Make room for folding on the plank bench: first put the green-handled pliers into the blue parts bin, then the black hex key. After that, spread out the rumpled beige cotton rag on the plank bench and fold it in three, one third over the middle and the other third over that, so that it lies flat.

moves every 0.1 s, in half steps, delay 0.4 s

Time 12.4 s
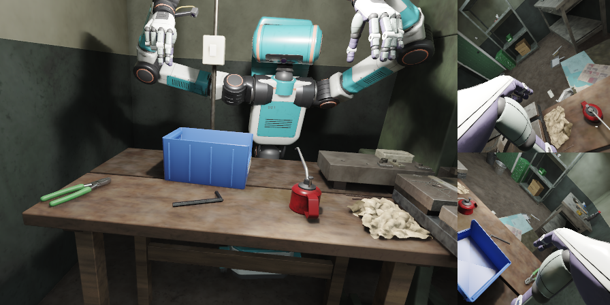C517 R453500450500600500507500400093t515490622i524603619m506605623r491532581l481533573e418506527 L573492410500600500493500600093t515510622i521397619m504395623r487394619l472398598e638478471

R461546463497474503500t500505500i500491502m500495500
R455554458497468506500t500505500i500496501m500495500
R452558455497466506500t500503500i500497501m500497500
R453558453496468504500t500504500i500496501l501500499
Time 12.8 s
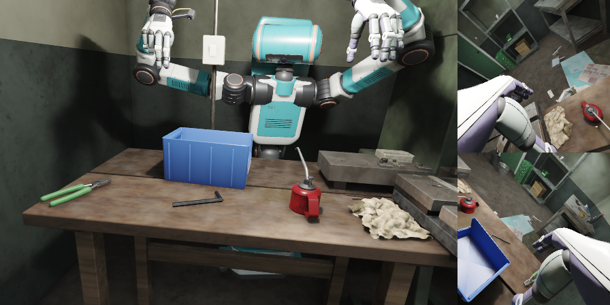C517 R451503448499600500513500401086t515497622i524598621m506598623r491532579l482532571e418507528 L573492410500600500493500600093t515510622i521397619m504395623r487394619l472398598e638478471

R453558453496468504500t500513500i499491501m500494500r500499496l501500497
R452558455497466506500t500501500i500499500m500499500r500500499l500501500
R452558455497466506500t500504500i500499500m500496500r500500499
R452558455496466504500t500494500i500505500m500502500r500500501
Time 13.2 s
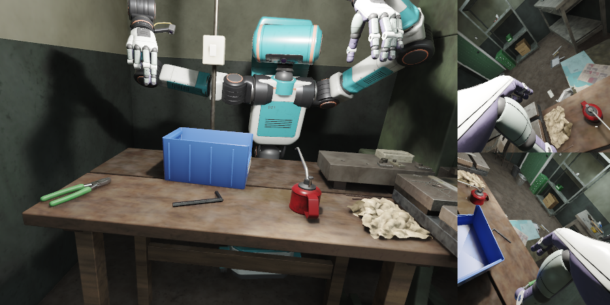C517 R441514439497600498535499406072t515504622i524590623m506591623r491532579l482532571e418510529 L573492410500600500493500600093t515510622i521397619m504395623r487394619l472398598e638478471

R452556455496468504500t500496500
R453556453497468506500l501500501
R455560455497466506500
R456562459497466506500
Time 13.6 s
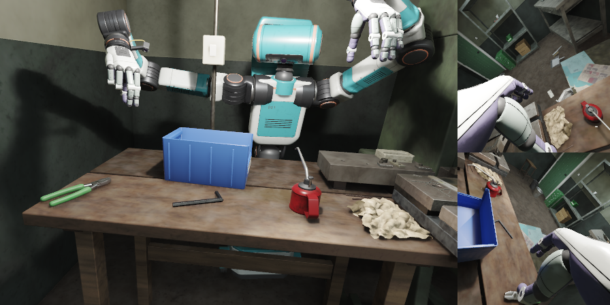C517 R431527428495600494558498419062t515510622i523586623m506587623r491532577l481532570e417514522 L573492410500600500493500600093t515510622i521397619m504395623r487394619l472398598e638478471

R459564462497472506500
R463570463499482504500
R469574466497490503500
R474572473
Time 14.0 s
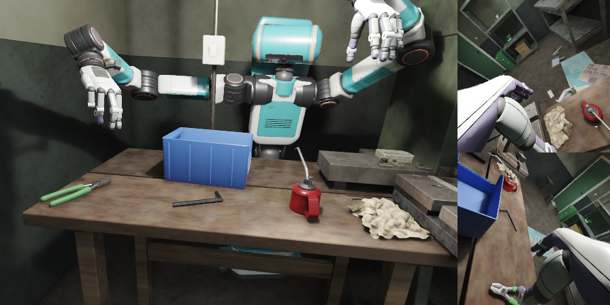C517 R420541418494599491577499436068t515506622i523589623m506589623r491531578l482533570e419523508 L573492410500600500493500600093t515510622i521397619m504395623r487394619l472398598e638478471

R480556481
R488536489
R497518494
R499506499
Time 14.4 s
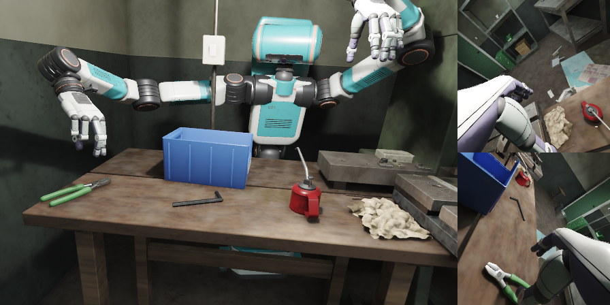C517 R412556409494599488586499449068t515506622i523589623m506589623r491531578l482532570e424530495 L573492410500600500493500600093t515510622i521397619m504395623r487394619l472398598e638478471

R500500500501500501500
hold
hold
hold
